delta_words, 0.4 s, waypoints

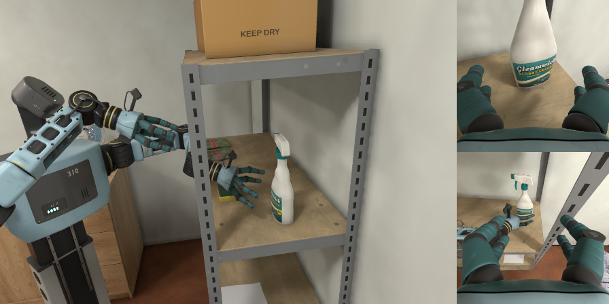R -171 233 725, 90 42 6, 11 -9 -99, 84, tips 19 -50 131, 19 50 131, -19 50 131, -19 -50 131. L 67 449 809, 91 34 -22, -23 0 -97, 112, tips 19 79 123, 19 -79 123, -19 -79 123, -19 79 123. Camera 548, -2 37 93, 100 7 0

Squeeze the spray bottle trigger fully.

R right 1 down 1 ccw 1 open 1t500500500i500500500m500500500r500500500 L right 25 down 10 near 5 cw 1 tipleft 1t500501500i500500500m500500500
